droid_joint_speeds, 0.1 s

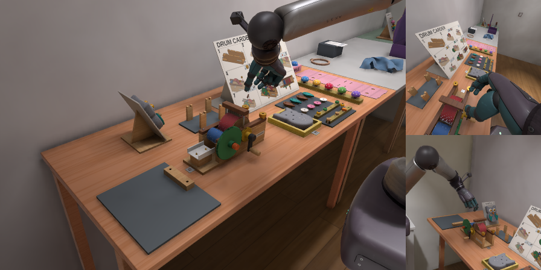R joints 65 47 83 113 87 -85 -26, 515 -155 231, 43 -4 -90, -13 -99 -2, 33, tips 15 23 124, 24 71 125, 6 70 125, -10 40 66, -21 39 59. Torso joints 710. Base. Camera 99 561 556, 55 -65 -52, -76 -65 0

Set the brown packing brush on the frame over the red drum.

done
